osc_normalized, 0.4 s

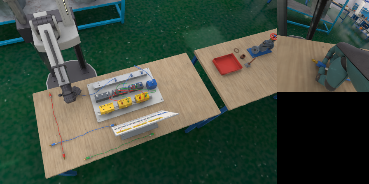R 477 39 802, -14 -16 -98, -83 55 3, 0, tips 18 35 104, 20 57 103, 6 33 80, -8 30 72, -16 30 63. Base. Camera 1256 192 2276, -37 23 -90, 36 93 9

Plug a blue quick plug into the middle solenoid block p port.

[0.012, 0.020, 0.157, 0.000, 0.000, 0.000, 1.00, 0.000, -0.020, 0.010, -0.004, 0.026, 0.016, 0.004, -0.006, -0.024, 0.002, -0.007, -0.033, -0.002, 0.006, -0.010, 0.000, 0.000, 0.000]
